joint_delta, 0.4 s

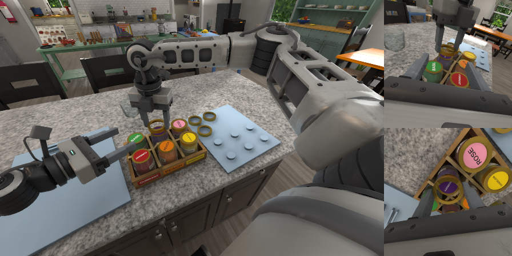R joints 100 38 -98 94 -83 87 -81, 475 -165 117, 0 0 -100, -70 -72 0, 59. L joints 69 42 -89 109 -27 6 -83, 444 -52 139, 26 -96 -14, -97 -26 0, 77. Torso joints 354. Base. Head -35 42. Camera 109 -48 425, 61 -43 -66, -58 -82 0

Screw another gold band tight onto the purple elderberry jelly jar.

R482502493503485483501487 B500500500
